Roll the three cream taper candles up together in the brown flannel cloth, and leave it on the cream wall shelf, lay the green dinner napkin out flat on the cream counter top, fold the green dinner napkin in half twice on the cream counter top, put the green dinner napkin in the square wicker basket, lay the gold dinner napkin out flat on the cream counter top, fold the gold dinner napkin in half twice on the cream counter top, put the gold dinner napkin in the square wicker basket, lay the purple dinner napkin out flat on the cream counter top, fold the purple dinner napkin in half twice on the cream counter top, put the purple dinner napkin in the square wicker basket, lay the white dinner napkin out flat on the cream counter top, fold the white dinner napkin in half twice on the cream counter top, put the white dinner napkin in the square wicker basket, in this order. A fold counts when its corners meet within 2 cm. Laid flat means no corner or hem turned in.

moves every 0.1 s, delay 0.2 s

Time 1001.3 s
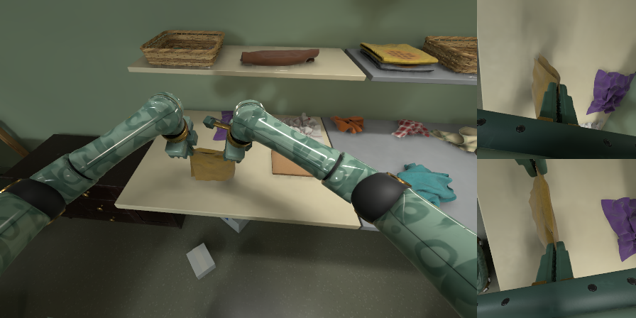C546 R488611363470586541510460591003e559574295 L457611364504592539510461591004e401579298 E506546

R502500519504500499500 L502500519505500499500
R502503511 L501504511
R501507505502500500500 L500508506
R501510503 L500511502
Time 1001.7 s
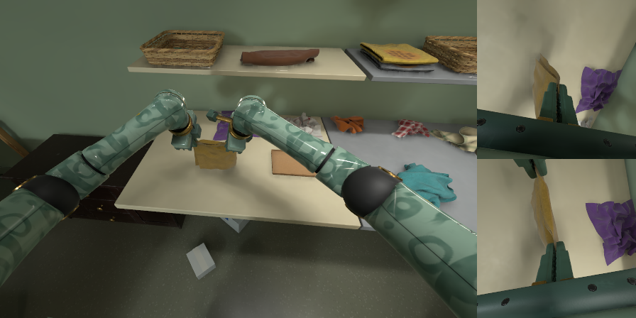C546 R489611374471584546509454589003e554572296 L458612375505589546509454588004e406580300 E506546

R501511501 L501510500
R499508496 L500507496
R499504490 L499504491
R499501485 L498502484
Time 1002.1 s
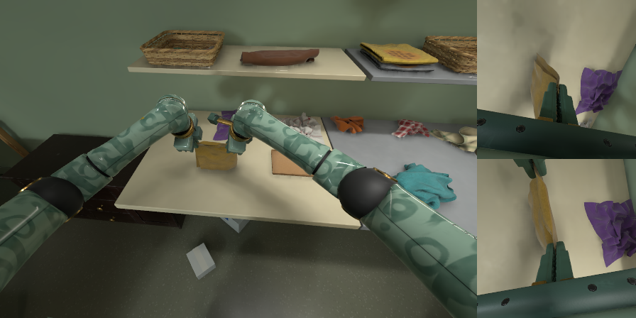C546 R489615376471583547509453588003e553573296 L458616377505588547509453588004e407581300 E506546

R499501480 L498501480
R498502479 L498502479
R498502480e511506497 L498503480
R499504482500500500500e510505497 L498504483500500500500
